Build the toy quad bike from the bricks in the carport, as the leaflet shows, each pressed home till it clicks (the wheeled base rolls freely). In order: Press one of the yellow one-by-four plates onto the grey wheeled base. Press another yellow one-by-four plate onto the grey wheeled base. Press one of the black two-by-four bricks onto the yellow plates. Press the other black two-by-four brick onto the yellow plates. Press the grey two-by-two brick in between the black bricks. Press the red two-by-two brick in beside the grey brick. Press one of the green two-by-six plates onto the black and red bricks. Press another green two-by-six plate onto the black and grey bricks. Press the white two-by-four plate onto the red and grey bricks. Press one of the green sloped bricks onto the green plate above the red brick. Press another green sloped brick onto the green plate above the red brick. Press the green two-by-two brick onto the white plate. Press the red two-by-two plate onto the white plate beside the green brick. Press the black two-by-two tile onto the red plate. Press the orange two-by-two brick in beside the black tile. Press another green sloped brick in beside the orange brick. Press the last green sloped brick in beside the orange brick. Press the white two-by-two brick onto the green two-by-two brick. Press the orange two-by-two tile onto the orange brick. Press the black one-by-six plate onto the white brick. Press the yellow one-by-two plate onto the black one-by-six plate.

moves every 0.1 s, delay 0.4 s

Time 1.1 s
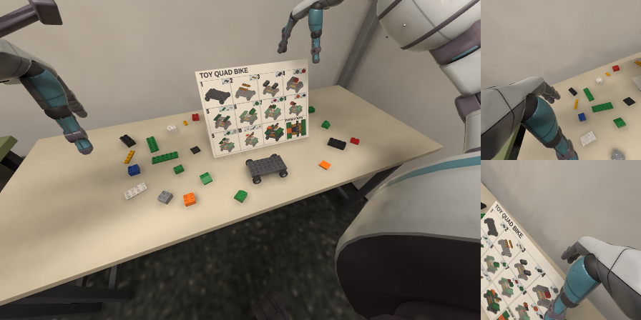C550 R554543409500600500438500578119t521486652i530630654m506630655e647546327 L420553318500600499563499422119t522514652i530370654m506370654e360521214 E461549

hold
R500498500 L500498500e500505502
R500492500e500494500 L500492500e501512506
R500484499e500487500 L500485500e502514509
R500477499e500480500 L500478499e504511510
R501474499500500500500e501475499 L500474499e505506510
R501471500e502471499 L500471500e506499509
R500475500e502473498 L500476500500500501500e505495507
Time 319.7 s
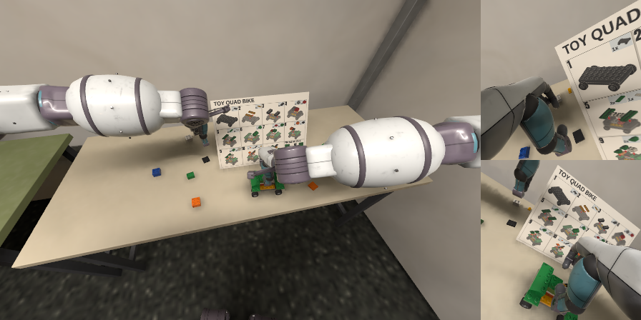C552 R528631340500600506493494600023t524528633i525589635m509554590e639542293 L463621377500600500549500413026t524474633i525410635m509445593e370543311 E506551

hold
hold
hold
R500503501500498500500
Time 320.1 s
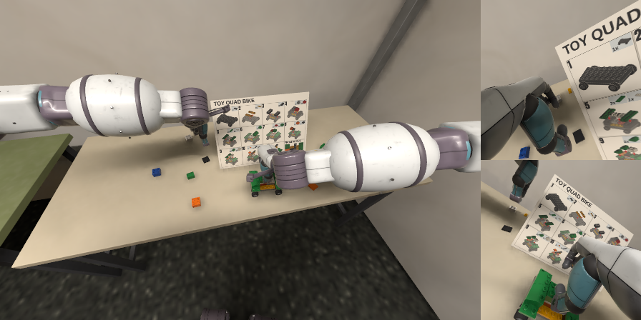C552 R527630344499599516493484598023t524528633i525589635m509555592e639545292 L463621377500600500549500413026t524474633i525410635m509445593e370543311 E506551

R500505501500497500500
R500506501500497500500
R500506500
R500507500e498502501
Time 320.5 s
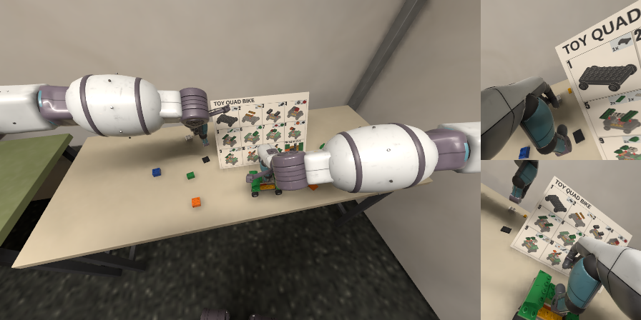C552 R527630344499599517493483598023t524528633i525589635m509555592e639545293 L463621377500600500549500413026t524474633i525410635m509445593e370543311 E506551

R500509500
R500511501t501499501
R501513501
R501515501
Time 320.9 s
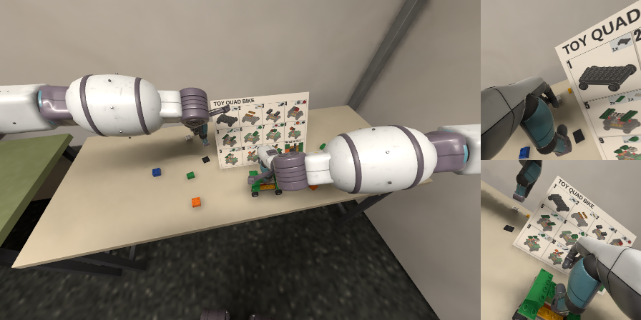C552 R527632345499599517490483598023t524529633i525589635m509555592e639546292 L463621377500600500549500413026t524474633i525410635m509445593e370543311 E506551

R501517502t501498503
Rt502497504
Rt502496504
R502516503t502495505
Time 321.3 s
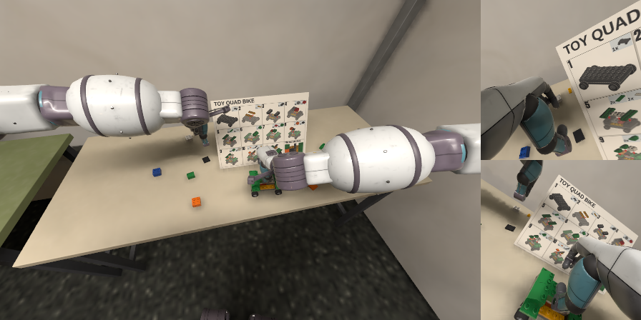C552 R527633345499599516490484598021t523530631i525589635m509555592e639546293 L463621377500600501549500413026t524474633i525410635m509445593e370544311 E506551

hold
R503513503t502494506
R503511502
R502508502t502493506
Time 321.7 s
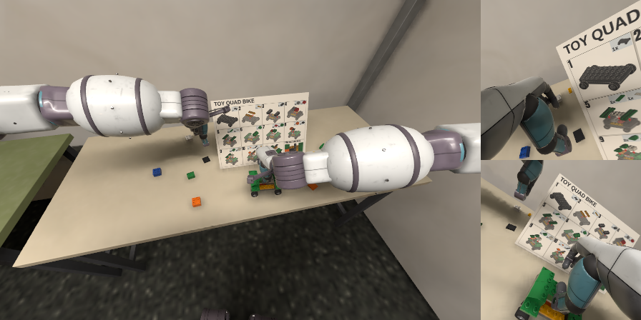C552 R526633345499599515489485598021t524531630i525589635m509555593e638546294 L463621377500600501549501413026t524474633i525410635m509445593e370544312 E506551

R501506502t501493506
R501504501t501493506e500502500
R501503501
R501503500
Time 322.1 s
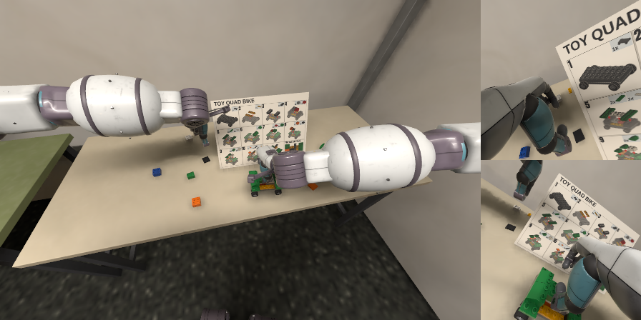C552 R527633345499599515490485598022t524530632i525589635m509555592e639546293 L463621377500600501549500413026t524474633i525410635m509445593e370544311 E506551

hold
Rt501495502
Rt500495501
hold
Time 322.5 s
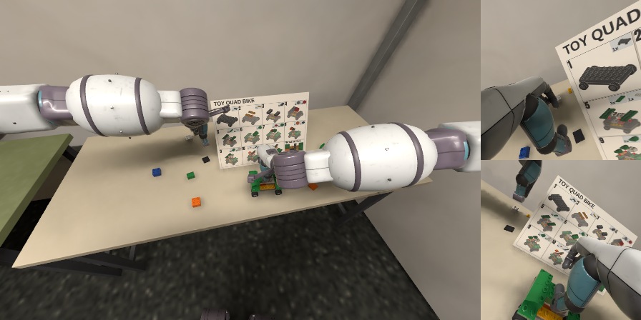C552 R527632345499599516490484598024t525528635i525589635m509555592e639545293 L463621377500600500549500413026t524474633i525410635m509445593e370544311 E506551

R500504500t500495501
R501500500t500495501
R501500500
R501503500t500497500
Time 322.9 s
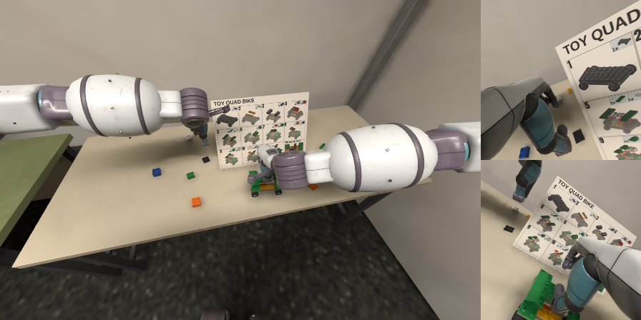C552 R527632345499599517490483598024t525528635i525589635m509555592e639545293 L463621377500600500549500413026t524474633i525410635m509445593e370543311 E506551

R500507500t500499499
R500509500t500500499
R500512500t500501500
R500514501
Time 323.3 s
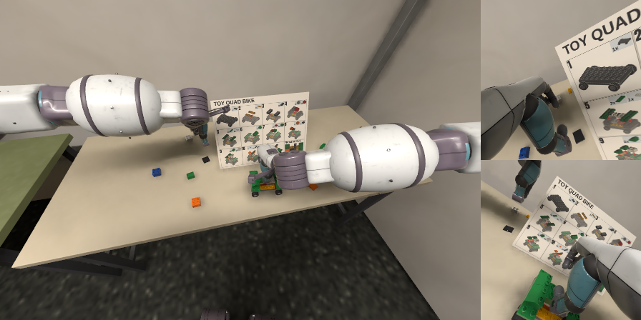C552 R527631345499599517490483598027t525525635i525589635m509555592e639545292 L463621377500600500549500413026t524474633i525410635m509445593e370543311 E506551

R501516502t500501501
R502518502
R502518502e499511500
Re499510500
